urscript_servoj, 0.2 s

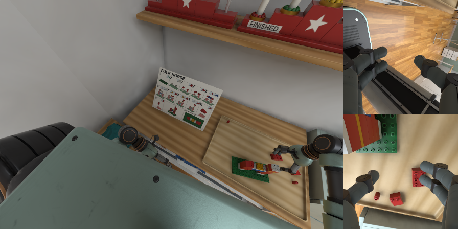R joints 7 40 96 41 -102 -8, 445 -442 100, 0 0 -100, 98 21 0, 61, tips 0 -41 146, 12 36 147, -12 36 147. L joints -38 15 139 59 -94 103, 193 93 131, -10 -72 -68, -3 -68 73, 39, tips 0 29 146, 12 -28 147, -12 -28 147. Torso joints 780. Base. Camera 116 26 727, 50 21 -84, 39 -92 0
servoj([0.1290, 0.7053, 1.6823, 0.7186, -1.7856, -0.1404]) # right
rq_move(132) # right
set_thumb([0.000, -0.041, 0.146]) # right
set_index([0.012, 0.036, 0.147]) # right
set_middle([-0.012, 0.036, 0.147]) # right
servoj([-0.6623, 0.2542, 2.4246, 1.0230, -1.6425, 1.7958]) # left
rq_move(175) # left
set_thumb([0.000, 0.029, 0.146]) # left
set_index([0.012, -0.028, 0.147]) # left
set_middle([-0.012, -0.028, 0.147]) # left
set_torso([0.780])
set_base([0.000, 0.000, 0.0000])

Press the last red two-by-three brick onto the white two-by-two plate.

servoj([0.1728, 0.6726, 1.5991, 0.6755, -1.7658, -0.2068]) # right
rq_move(136) # right
set_thumb([0.000, -0.040, 0.146]) # right
set_index([0.012, 0.035, 0.147]) # right
set_middle([-0.012, 0.035, 0.147]) # right
servoj([-0.6615, 0.2544, 2.4239, 1.0235, -1.6429, 1.7959]) # left
rq_move(176) # left
set_index([0.012, -0.028, 0.146]) # left
set_middle([-0.012, -0.028, 0.146]) # left
set_base([0.000, 0.000, 0.0001])
